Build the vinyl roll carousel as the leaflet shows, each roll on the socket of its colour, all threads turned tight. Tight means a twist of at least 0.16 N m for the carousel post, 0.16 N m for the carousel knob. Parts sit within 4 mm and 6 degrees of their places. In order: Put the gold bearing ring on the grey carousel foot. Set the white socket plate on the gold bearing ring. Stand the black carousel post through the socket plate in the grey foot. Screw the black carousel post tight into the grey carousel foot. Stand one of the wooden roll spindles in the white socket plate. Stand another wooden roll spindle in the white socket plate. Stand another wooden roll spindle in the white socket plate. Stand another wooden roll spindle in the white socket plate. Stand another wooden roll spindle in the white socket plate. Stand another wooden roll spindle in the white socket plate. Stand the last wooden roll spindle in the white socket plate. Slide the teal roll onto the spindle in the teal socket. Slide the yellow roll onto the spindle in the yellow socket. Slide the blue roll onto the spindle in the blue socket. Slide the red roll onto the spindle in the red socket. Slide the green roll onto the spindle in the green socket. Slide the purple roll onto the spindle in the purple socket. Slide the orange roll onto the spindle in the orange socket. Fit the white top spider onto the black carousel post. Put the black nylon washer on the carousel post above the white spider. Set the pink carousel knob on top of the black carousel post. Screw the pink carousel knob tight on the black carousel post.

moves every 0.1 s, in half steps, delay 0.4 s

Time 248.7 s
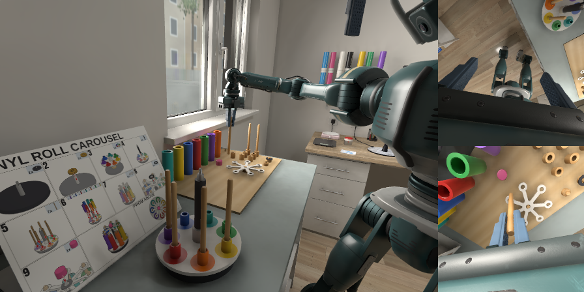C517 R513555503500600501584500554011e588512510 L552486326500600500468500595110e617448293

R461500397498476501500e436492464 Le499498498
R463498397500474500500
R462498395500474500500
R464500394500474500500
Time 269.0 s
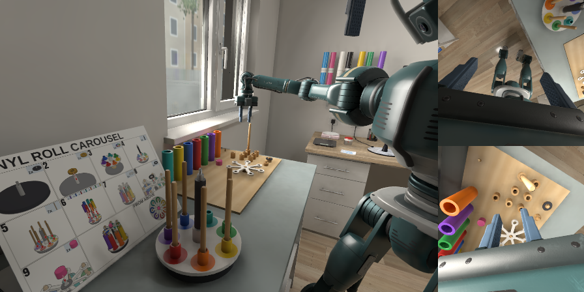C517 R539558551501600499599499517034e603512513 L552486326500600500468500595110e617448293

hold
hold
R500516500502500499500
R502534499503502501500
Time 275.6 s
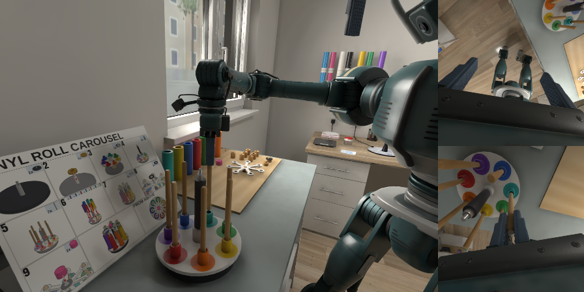C517 R496556387499600501499499600011e533510453 L552486326500600500468500595110e617447293

R500516500
hold
hold
R500502500500500500515
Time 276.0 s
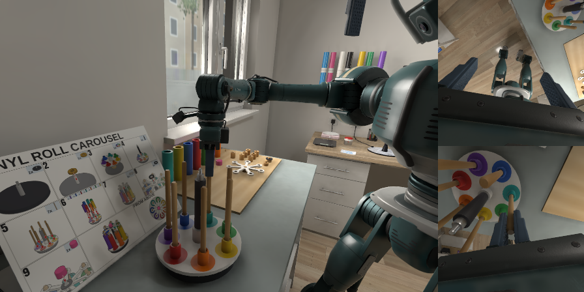C517 R496564387499600500499500600011e533513453 L552486326500600500468500595110e617448293

hold
hold
hold
hold
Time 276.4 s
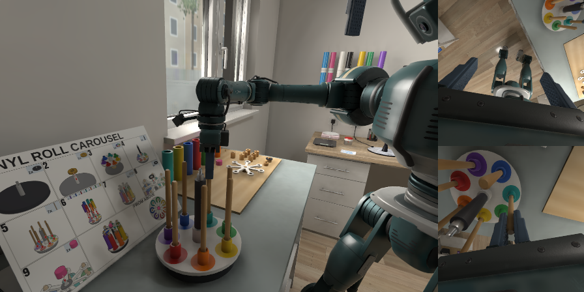C517 R496564387499600500499500600012e533513453 L552486326500600500468500595110e617447293

hold
hold
hold
hold
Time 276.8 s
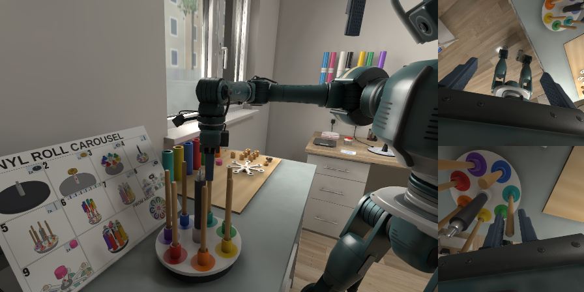C517 R496564387499600500499500600026e533513453 L552486326500600500468500595110e617448293

hold
hold
hold
hold
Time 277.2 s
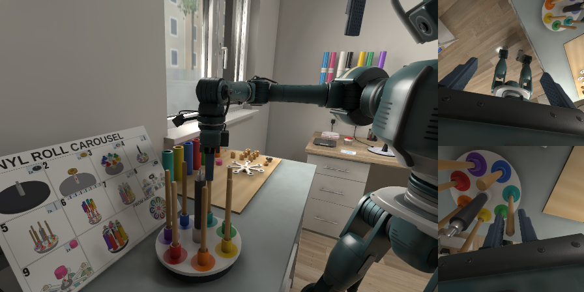C517 R496564387499600500499500600026e533513453 L552486326500600500468500595110e617447293

hold
hold
R500488500
R500470500
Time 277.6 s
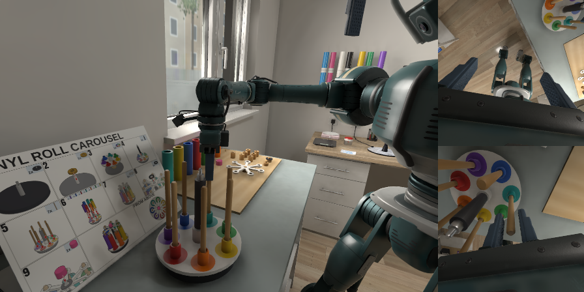C517 R496564387499600500499500600026e533513453 L552486326500600500468500595110e617447293

R500450500
R497438503
R490448514501502502500
R481466530501506504500
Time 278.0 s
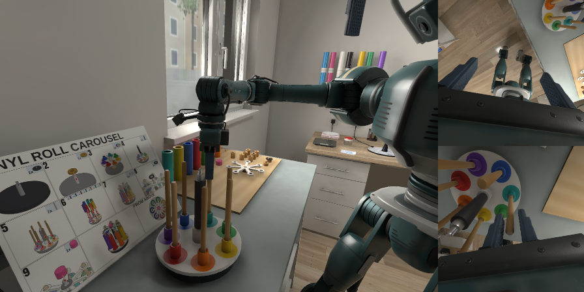C517 R496562387499600500499500600026e533513453 L552486326500600500468500595110e617447293

R468490552500512506500
R456510567501516508532
R449522578502518510500
R445524584502518510500
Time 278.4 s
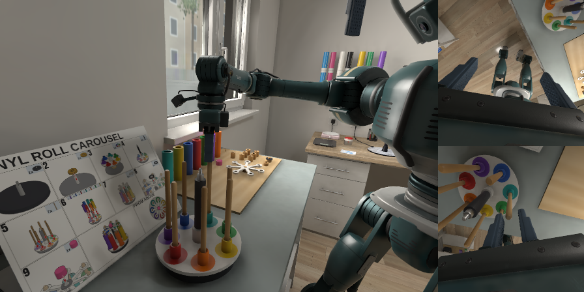C517 R494551389498600501500499600026e533508453 L552486326500600500468500595110e617447293

R444522586502518510500
R444522586502518512500
R444524586502520512500
R444524586502520512500
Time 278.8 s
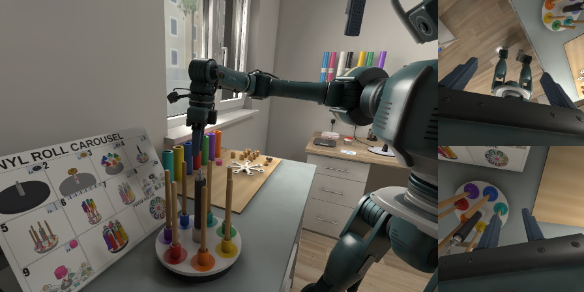C517 R483554406491600502513499599047e536509463 L552486326500600500468500595110e617447293

R444522586504518511500
R445522588504518511500
R447524587503520509500
R447522587505520509500
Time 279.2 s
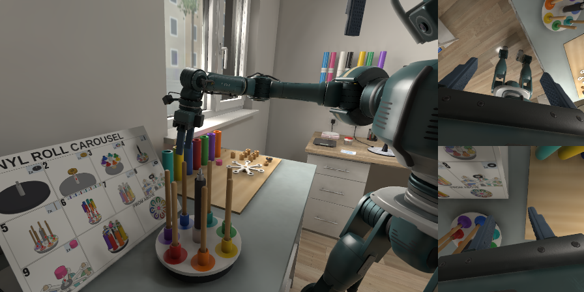C517 R473558423484599504526500597058e538511469 L552486326500600500468500595110e617447293

R449520578505516509500
R456518567505514509500
R469514550503512508500
R479508531502508506500
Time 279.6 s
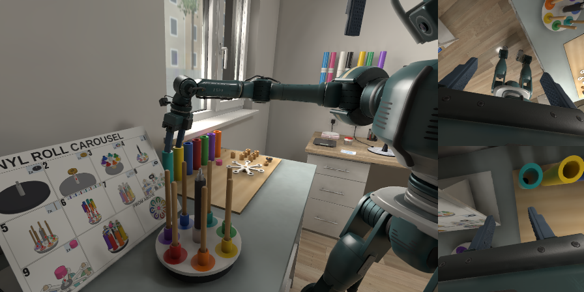C517 R461563441478597509539500592058e539513471 L552486326500600500468500595110e617447293

R489502517
hold
hold
hold
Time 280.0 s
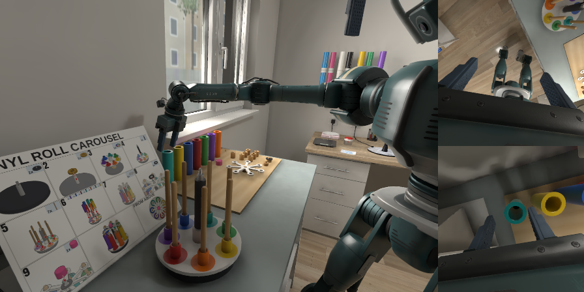C517 R452567455474596514549500587058e538515469 L552486326500600500468500595110e617447293

R500512500
R501524502
R501536502502500499500
R501542502
R500536500
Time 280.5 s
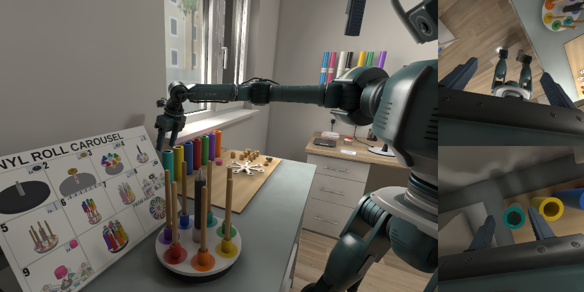C517 R451567455474595515549500587058e538515469 L552486326500600500468500595110e617447293

R500524500
R500512500
hold
hold
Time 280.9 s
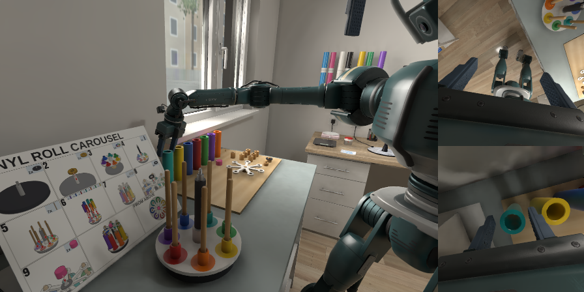C517 R451574456474595516549499587058e538517468 L552486326500600500468500595110e617447293

R500500500500500500481
hold
hold
hold
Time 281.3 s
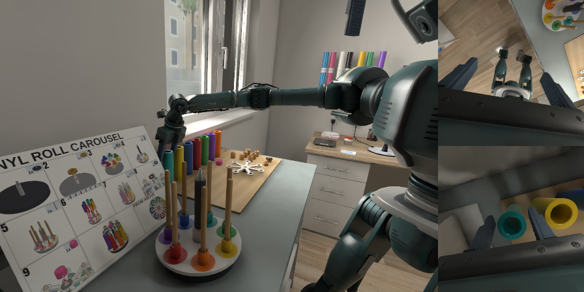C517 R452577456474595516549499587058e538519468 L552486326500600500468500595110e617447293

hold
hold
R502490499500500500496
R502482499
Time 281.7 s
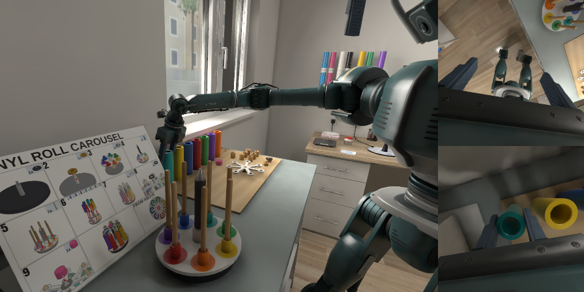C517 R452577456474595516549499587042e538519468 L552486326500600500468500595110e617447293

R500472500
R501462497
R508444487500498500500
R516430473500494500500
R527426456500490500500
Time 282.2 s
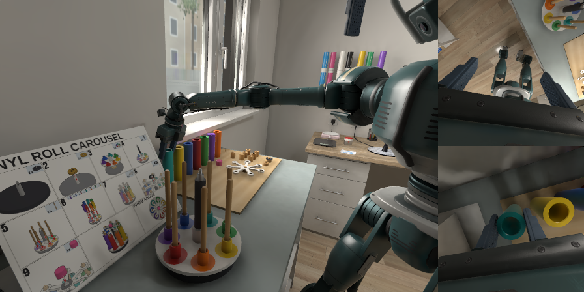C517 R452574456474595516549499587042e538517469 L552486326500600500468500595110e617448293

R534430441500488500500e507464512
R539436433499486498500
R542438429499484498500
R544444427500484500500
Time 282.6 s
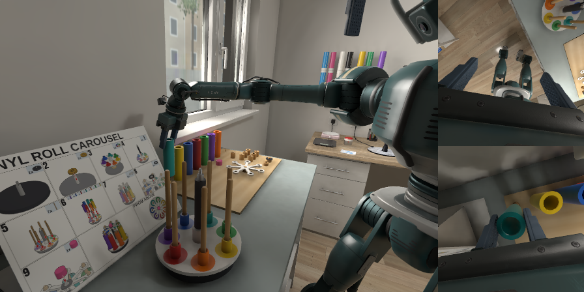C517 R455560450473595515545499589042e540512471 L552486326500600500468500595110e617447293

R545446424500484500500
R546450422500484500500
R546450422499482498500
R546452422499482498500
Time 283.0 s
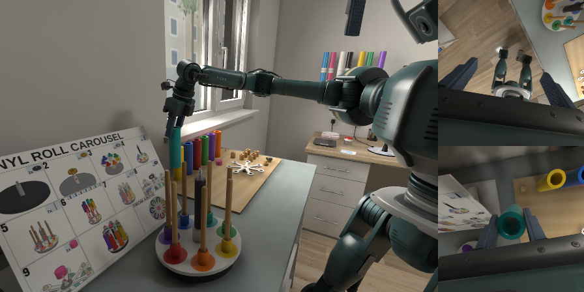C517 R464547436472595512535499594042e541506473 L552486326500600500468500595110e617448293

R546452422500482500500
R546454422500484500500
R548456421500484500500
R548456421498482501500
